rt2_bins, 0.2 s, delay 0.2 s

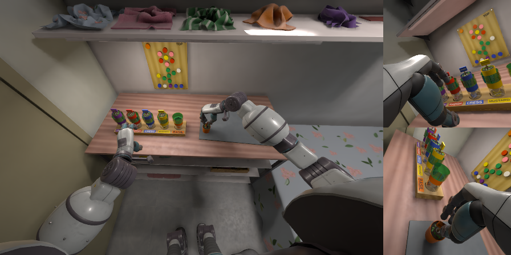R 633 -190 109, 3 3 -100, 67 74 4, 12, tips 22 41 153, 34 74 154, 9 74 155. L 514 217 193, 56 0 -83, -80 -26 -54, 80, tips 21 -8 153, 33 -107 154, 9 -108 155. Base. Head -8 53. Camera 122 -11 745, 60 -9 -80, -15 -99 0

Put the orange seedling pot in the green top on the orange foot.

0 128 128 128 127 130 154 157 128 122 128 127 134 128 128 133 128 128 128 128 128 128 128 84 128 128 128 128 128 128 128 128 128 128 128 128 128 128
